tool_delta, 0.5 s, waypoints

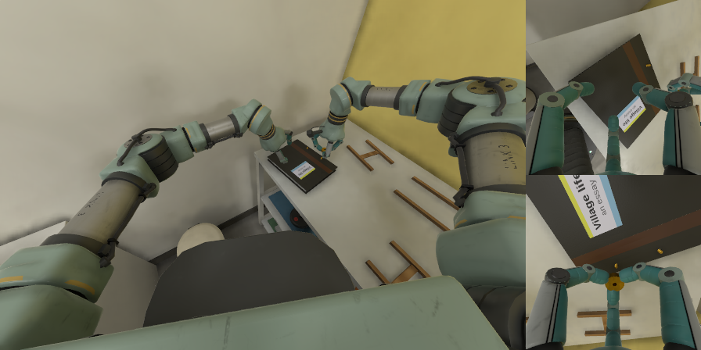R 247 495 515, 0 100 0, 21 0 98, 17, tips 0 -15 131, 16 8 131, -15 8 131. L 76 481 512, 41 85 34, 66 -53 53, 64, tips 0 40 146, 34 -20 147, -35 -20 146. Base. Head -8 51. Camera 1340, 0 78 63, 100 0 0

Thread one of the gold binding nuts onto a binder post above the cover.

R501501501500500500485t500509494i484491488m514494491 L502500501500500500499t500500500i500500500m500500500 B500500500
